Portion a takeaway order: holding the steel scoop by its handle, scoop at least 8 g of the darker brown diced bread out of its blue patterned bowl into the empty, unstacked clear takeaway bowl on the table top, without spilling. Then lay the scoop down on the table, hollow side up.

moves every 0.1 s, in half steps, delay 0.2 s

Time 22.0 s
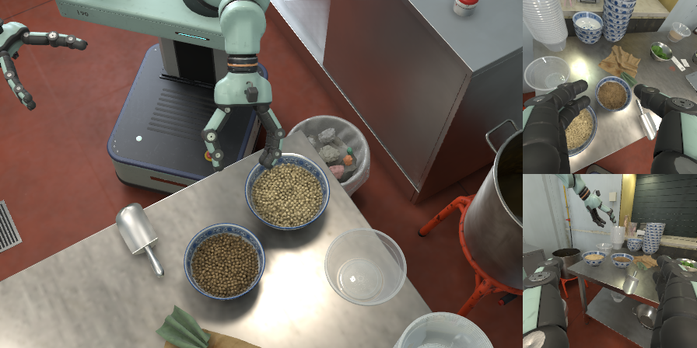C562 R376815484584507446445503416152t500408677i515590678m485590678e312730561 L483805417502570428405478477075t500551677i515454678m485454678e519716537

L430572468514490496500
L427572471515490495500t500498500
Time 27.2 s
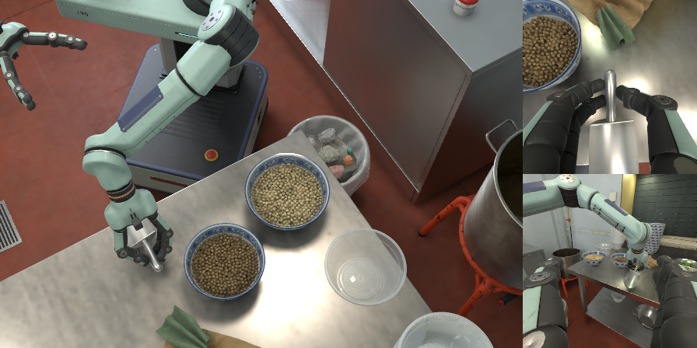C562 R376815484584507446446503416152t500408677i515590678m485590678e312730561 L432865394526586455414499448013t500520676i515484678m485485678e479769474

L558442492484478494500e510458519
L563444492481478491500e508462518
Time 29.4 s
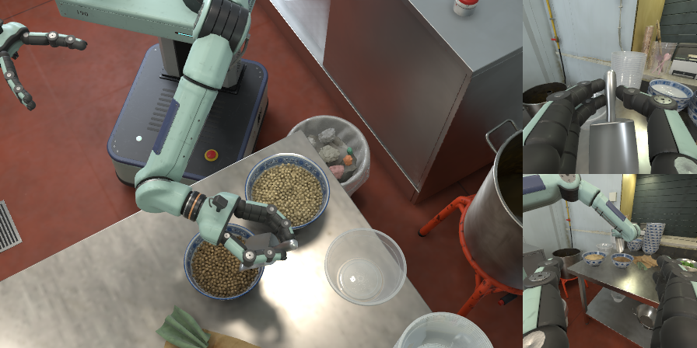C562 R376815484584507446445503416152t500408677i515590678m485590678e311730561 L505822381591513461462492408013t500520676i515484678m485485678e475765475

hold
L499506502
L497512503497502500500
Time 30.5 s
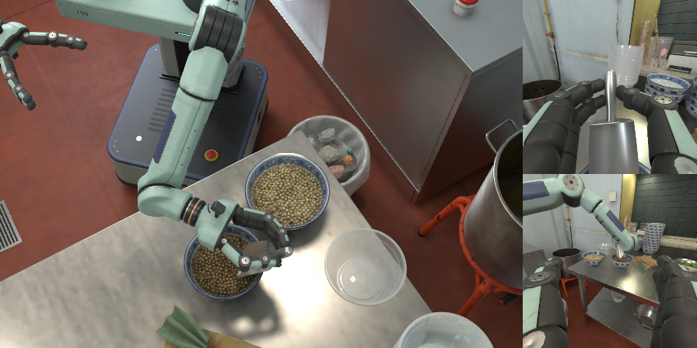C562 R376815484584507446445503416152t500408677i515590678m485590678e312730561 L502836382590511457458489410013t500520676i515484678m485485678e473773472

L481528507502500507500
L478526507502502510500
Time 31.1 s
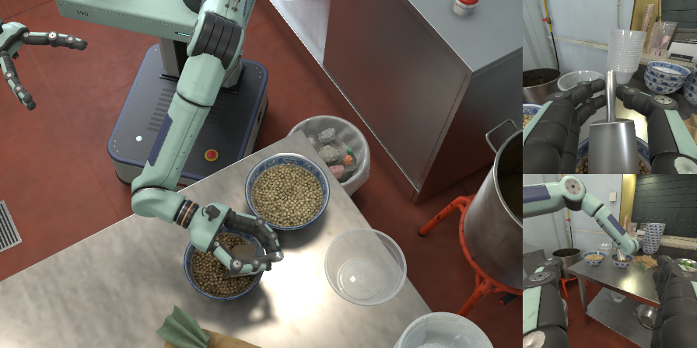C562 R376815484584507446446503416152t500408677i515590678m485590678e312730561 L497845383588521458460487409013t500520676i515484678m485485678e472774472

L503520500507500528500
L508522499509500532500
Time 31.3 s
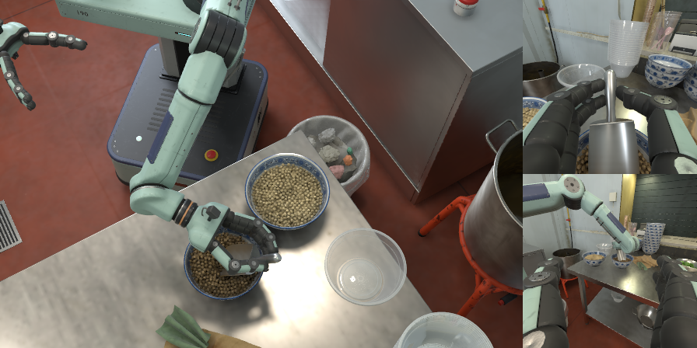C562 R376815484584507446446503416152t500408677i515590678m485590678e312730561 L496847384586530458461486409013t500520676i515484678m485485678e474772473

L511522496509500535500
L514520496509500535500
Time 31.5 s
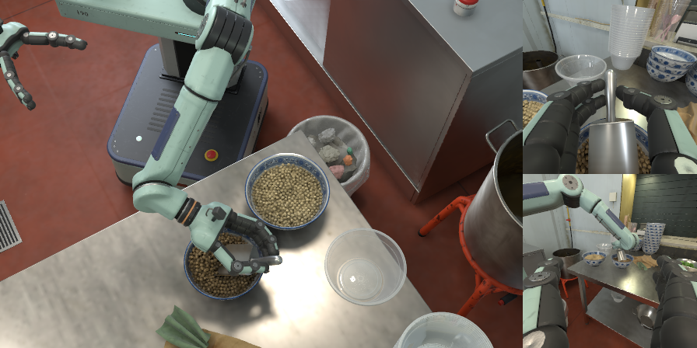C562 R376815484584507446446503416152t500408677i515590678m485590678e312730561 L497849383582541459462485409013t500520676i515484678m485485678e479770473

L517518496508500533500e559486509
L517516496508500533500e560488510
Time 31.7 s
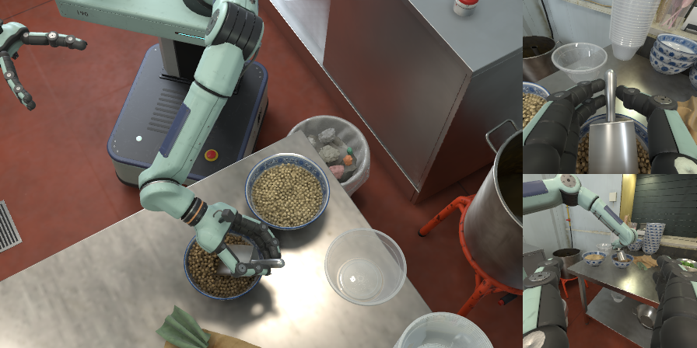C562 R376815484584507446446503416152t500408677i515590678m485590678e312730561 L498852383576552461465483408013t500520676i515484678m485485678e484768474

L515514495509502535500e560492510
L515512495509502535500
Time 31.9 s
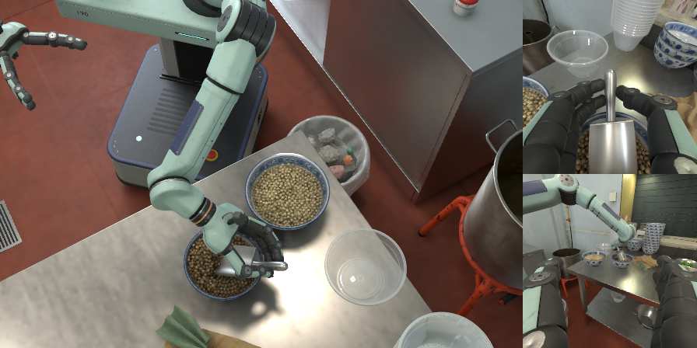C562 R376815484584507446446503416152t500408677i515590678m485590678e312730561 L500854383570561463467482407013t500520676i515484678m485485678e490767475

L517510496511500533500
L517506496511500533500
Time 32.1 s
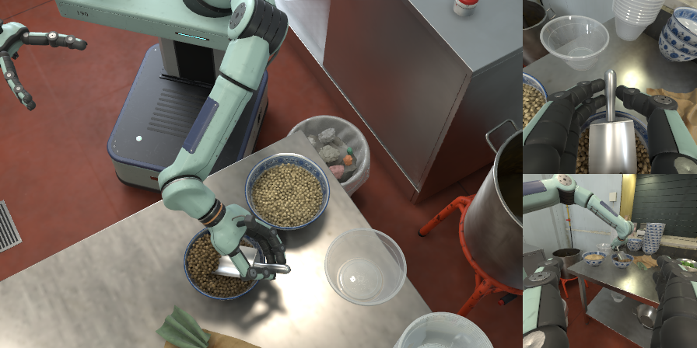C562 R376815484584507446446503416152t500408677i515590678m485590678e312730561 L501856382561571465468482407013t500520676i515484678m485485678e496767476

L515502498508498533500
L516498500506498532500
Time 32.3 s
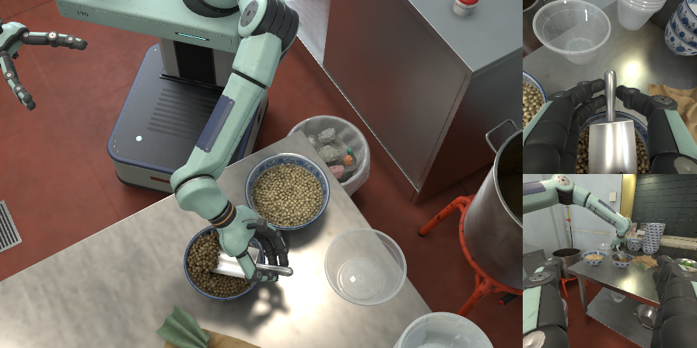C562 R376815484584507446446503416152t500408677i515590678m485590678e312730561 L502857382553579468471482406013t500520676i515484678m485485678e501767477

L516496503508496531500
L514492505508492531500
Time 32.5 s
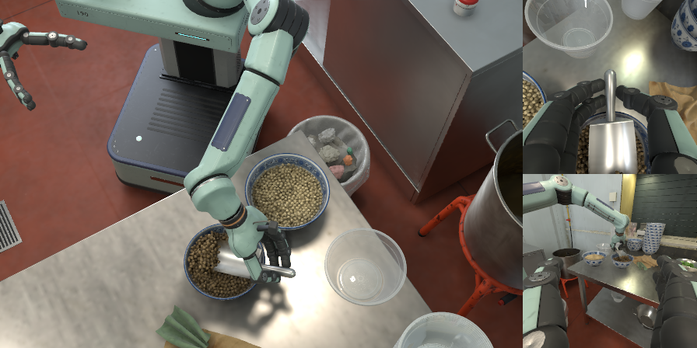C562 R376815484584507446446503416152t500408677i515590678m485590678e312730561 L504858382544585471474481405013t500520676i515484678m485485678e506767478

L513490506506490529500
L513490509506490529500
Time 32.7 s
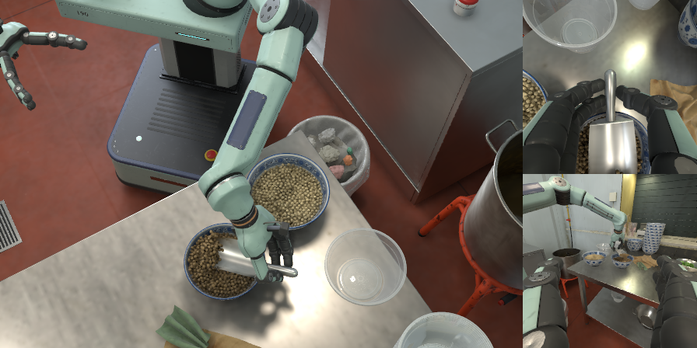C562 R376815484584507446446503416152t500408677i515590678m485590678e312730561 L505857382535590474478481404013t500520676i515484678m485485678e510767479

L515490510506490527500
L512492511504490522500
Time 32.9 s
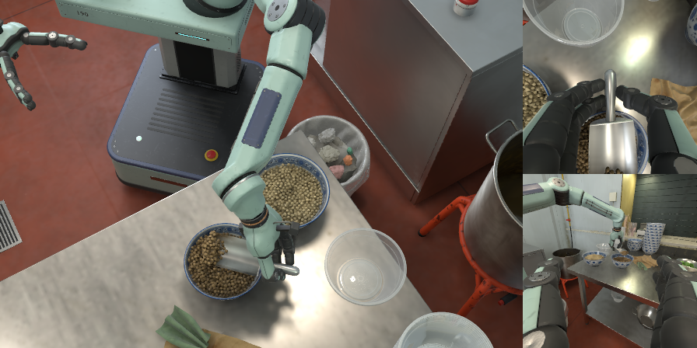C562 R376815484584507446446503416152t500408677i515590678m485590678e312730561 L506856383526594477484481403013t500520676i515484678m485485678e514767481

L508494507504494517500
L505494504502496510500
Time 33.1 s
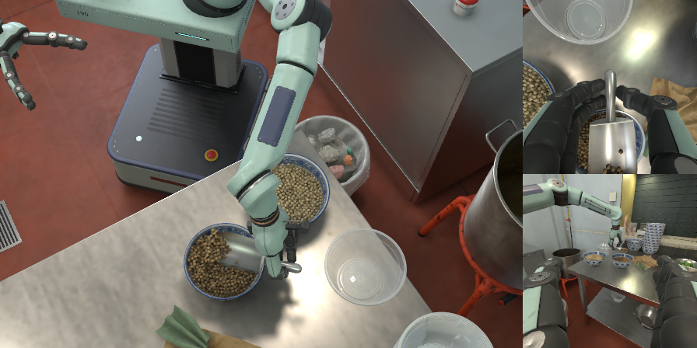C562 R376815484584507446446503416152t500408677i515590678m485590678e312730561 L507855384519596480489482402013t500520676i515484678m485485678e516768482

L503498503500498506500
hold
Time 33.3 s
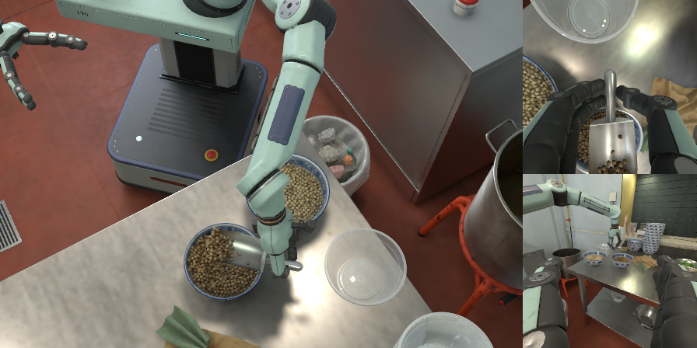C562 R376815484584507446446503416152t500408677i515590678m485590678e312730561 L508855385516597481491482402013t500520676i515484678m485485678e518768482

hold
hold
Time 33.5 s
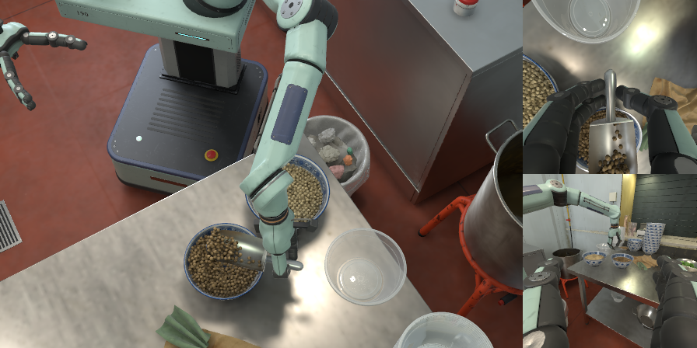C562 R376815484584507446446503416152t500408677i515590678m485590678e312730561 L508855385515597481492482402013t500520676i515484678m485485678e518768482

L499498502
hold
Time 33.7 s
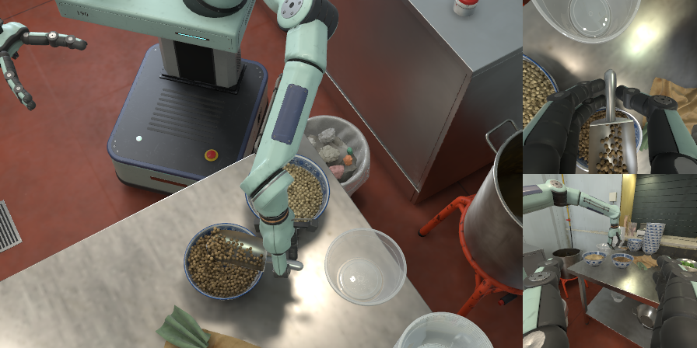C562 R376815484584507446445503416152t500408677i515590678m485590678e312730561 L508855385515597481492482402013t500520676i515484678m485485678e518768482

hold
hold
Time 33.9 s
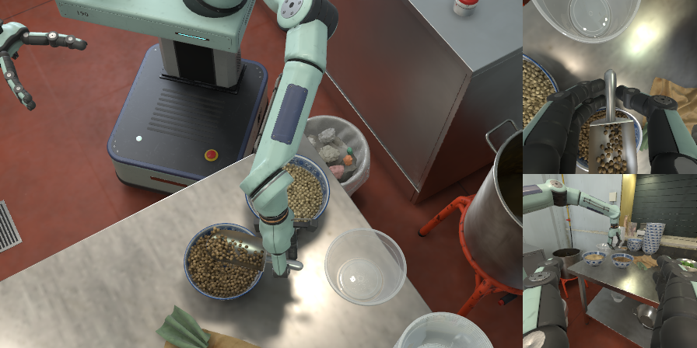C562 R376815484584507446446503416152t500408677i515590678m485590678e312730561 L508855385515597481492482402013t500520676i515484678m485485678e518768482

hold
hold
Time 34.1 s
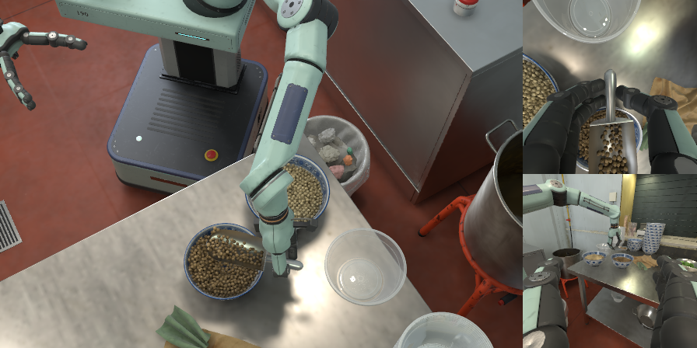C562 R376815484584507446446503416152t500408677i515590678m485590678e312730561 L508855385515597481492482402013t500520676i515484678m485485678e518768482

hold
hold
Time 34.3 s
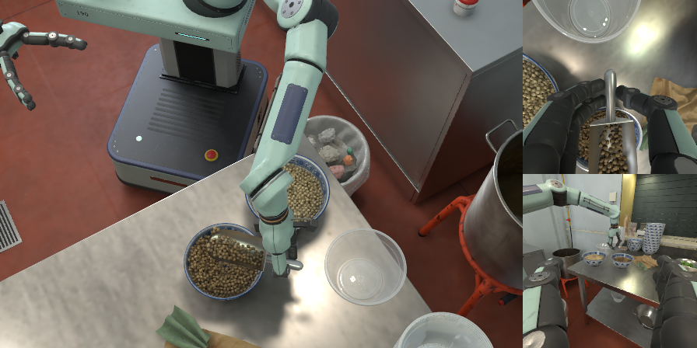C562 R376815484584507446446503416152t500408677i515590678m485590678e312730561 L508855385515597481492482402013t500520676i515484678m485485678e518768482

hold
hold
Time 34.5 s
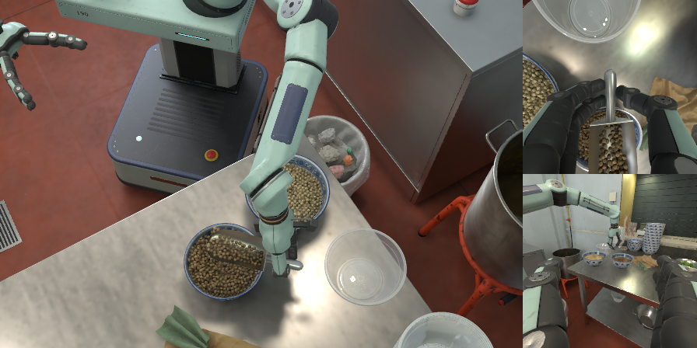C562 R376815484584507446446503416152t500408677i515590678m485590678e312730561 L508855385515597481492482402013t500520676i515484678m485485678e518768482

hold
hold
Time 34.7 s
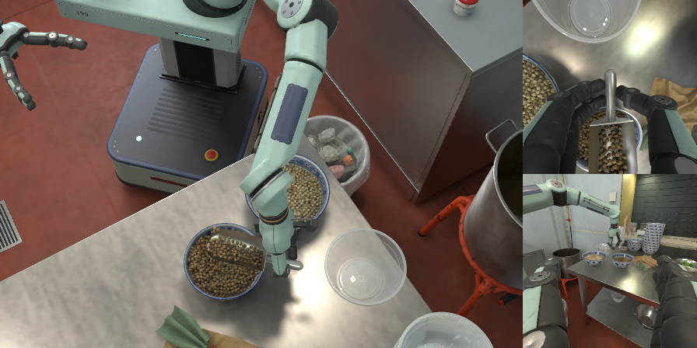C562 R376815484584507446446503416152t500408677i515590678m485590678e312730561 L508855385515597481492482402013t500520676i515484678m485485678e518768482

hold
hold
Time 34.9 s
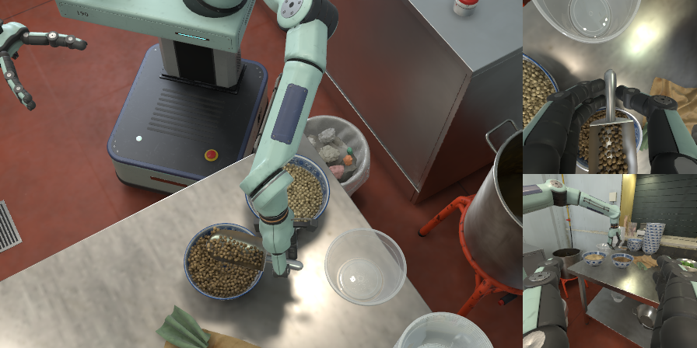C562 R376815484584507446446503416152t500408677i515590678m485590678e312730561 L508855385515597481492482402013t500520676i515484678m485485678e518768482

hold
hold
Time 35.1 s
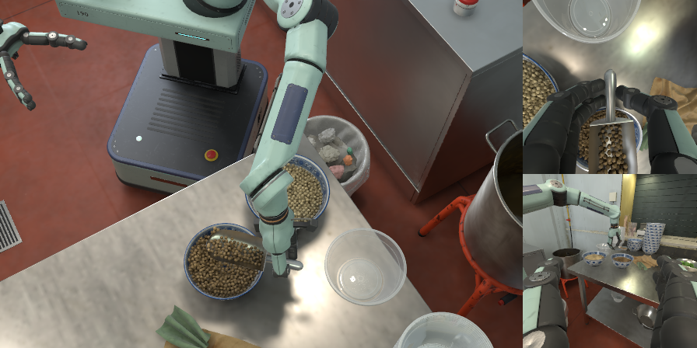C562 R376815484584507446446503416152t500408677i515590678m485590678e312730561 L508855385515597481492482402013t500520676i515484678m485485678e518768482

hold
hold
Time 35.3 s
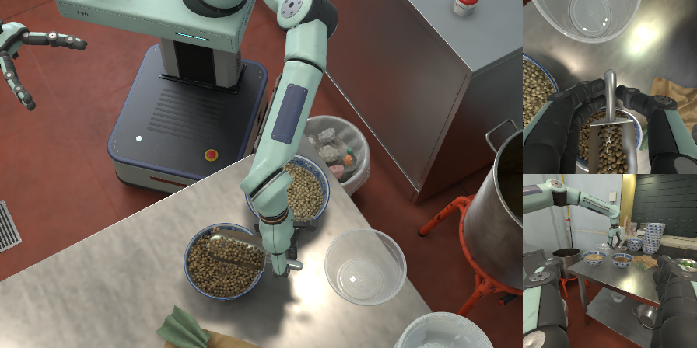C562 R376815484584507446446503416152t500408677i515590678m485590678e312730561 L508855385515597481492482402013t500520676i515484678m485485678e518768482

Lt500476489m500520491
hold
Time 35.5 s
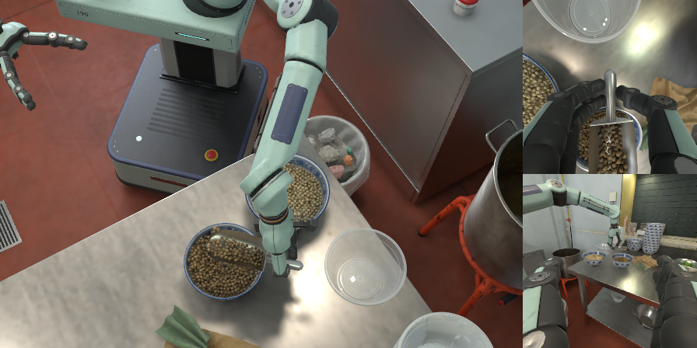C562 R376815484584507446446503416152t500408677i515590678m485590678e312730561 L508855385515597481492482402013t500520676i515484678m485485678e518768482

L503498500500498500500
L509498502500496500500
L522496506502492501500
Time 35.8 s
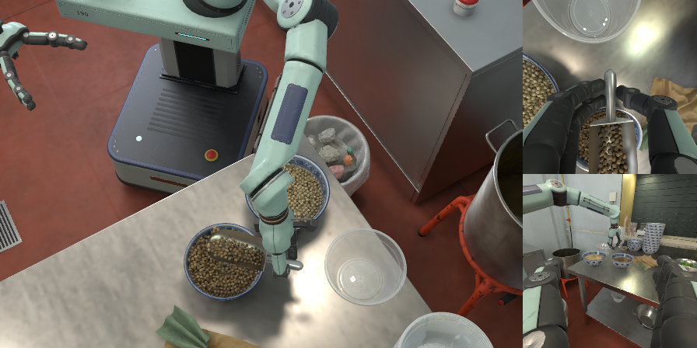C562 R376815484584507446446503416152t500408677i515590678m485590678e312730561 L508855385515597481492482402013t500520676i515484678m485485678e518768482

L540494512502488501500
L559492515500482500500
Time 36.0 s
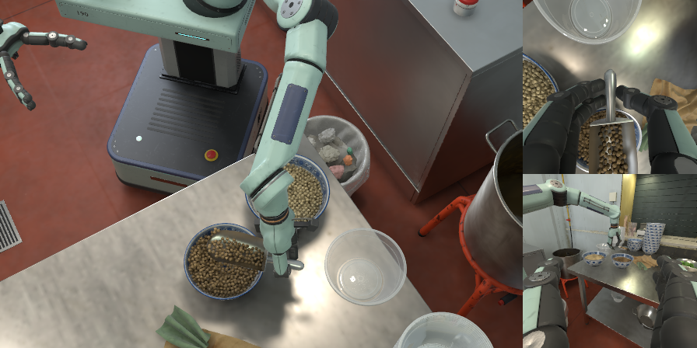C562 R376815484584507446446503416152t500408677i515590678m485590678e312730561 L509855385516597481493482402013t500520676i515484678m485485678e519768483

L575490521499474502500
L585488524499470502500
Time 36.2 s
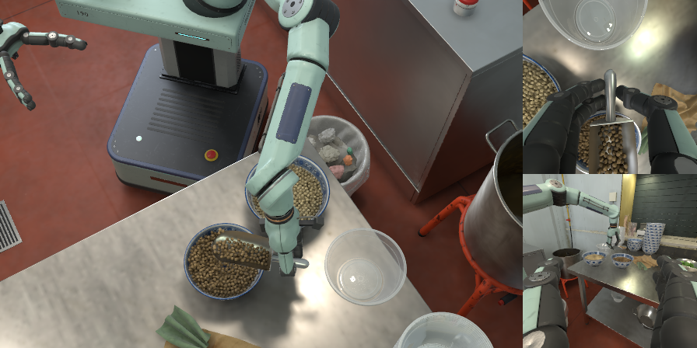C562 R376815484584507446446503416152t500408677i515590678m485590678e312730561 L514854386517597483499483402013t500520676i515484678m485485678e521767484

L591488529500468500500e534494519
L593488531500466500500
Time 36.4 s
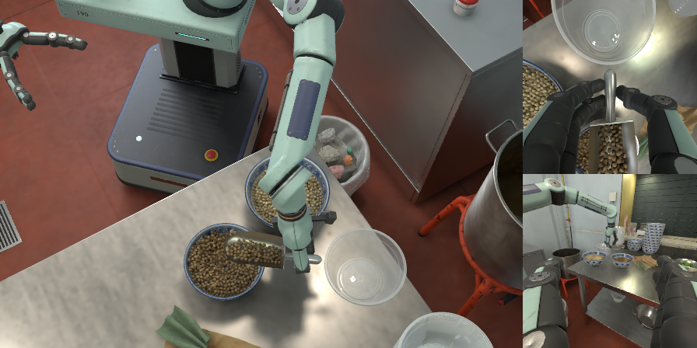C562 R376815484584507446446503416152t500408677i515590678m485590678e312730561 L523853389518597484509482402013t500520676i515484678m485485678e524765486

L590488531500466500500
L587488534502466501500
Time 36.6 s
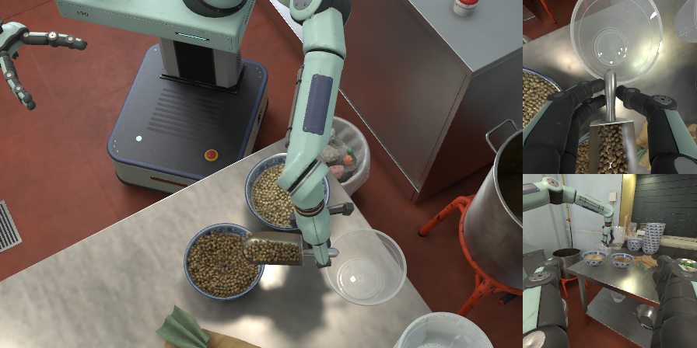C562 R376815484584507446446503416152t500408677i515590678m485590678e312730561 L532852392520597486520482404013t500520676i515484678m485485678e528765488

L584486534500466500500
L584488534500466497500
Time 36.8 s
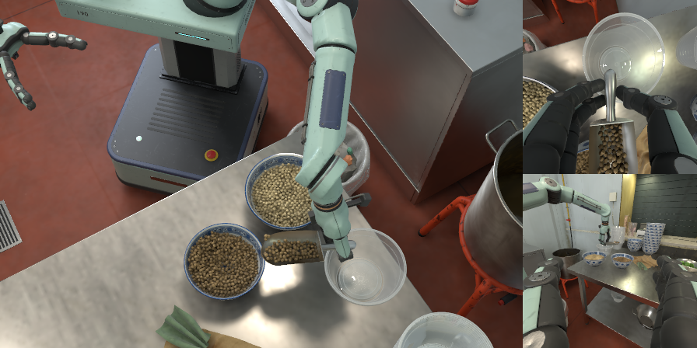C562 R376815484584507446446503416152t500408677i515590678m485590678e312730561 L542851395521597489532482407013t500520676i515484678m485485678e530764490

L579486535500466497500
L576486535500466497500
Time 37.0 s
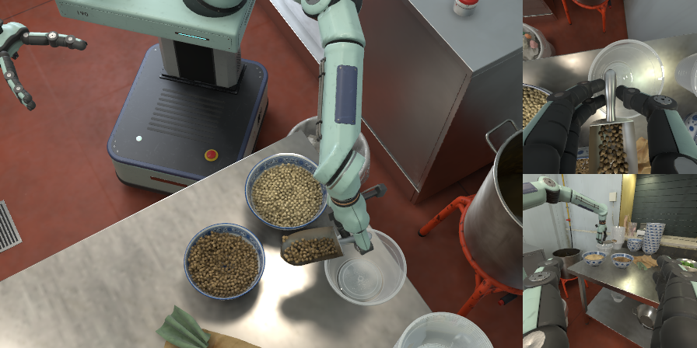C562 R376815484584507446446503416152t500408677i515590678m485590678e312730561 L551850399523597491544482412013t500520676i515484678m485485678e532763492

L572486534500468497500
L567486532500468494500
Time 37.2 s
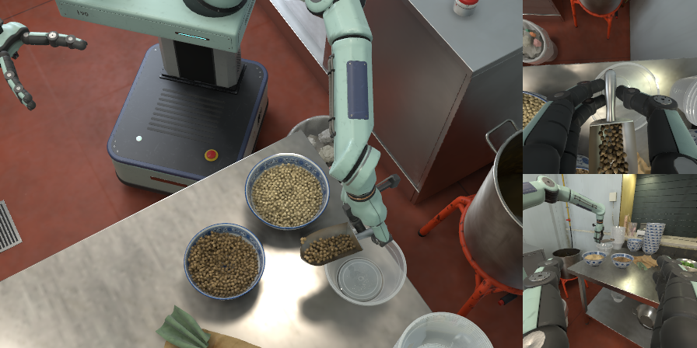C562 R376815484584507446446503416152t500408677i515590678m485590678e312730561 L560848402525597494554481418013t500520676i515484678m485485678e534763493

L556486530499466492500
L541484526499466486500
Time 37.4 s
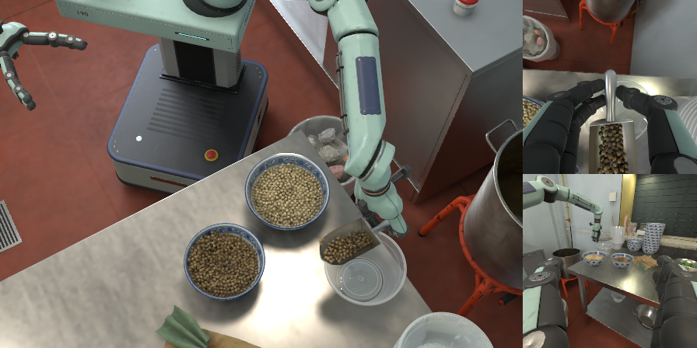C562 R376815484584507446446503416152t500408677i515590678m485590678e312730561 L567847406527596497563480425013t500520676i515484678m485485678e535763494

L519484514499470480500
L502484504498474475500
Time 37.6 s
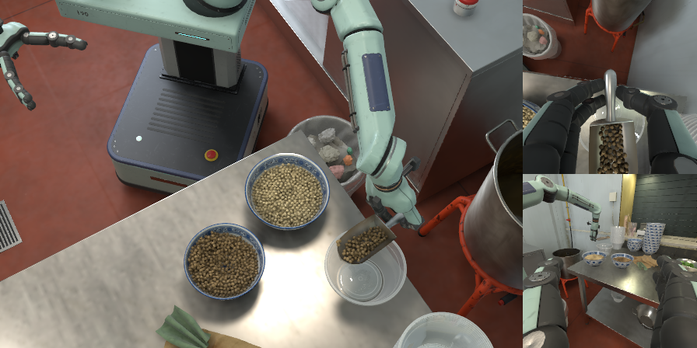C562 R376815484584507446446503416152t500408677i515590678m485590678e312730561 L573846409530595501572478434013t500520676i515484678m485485678e534762494

L493482499498480469500
L491480495496484465500
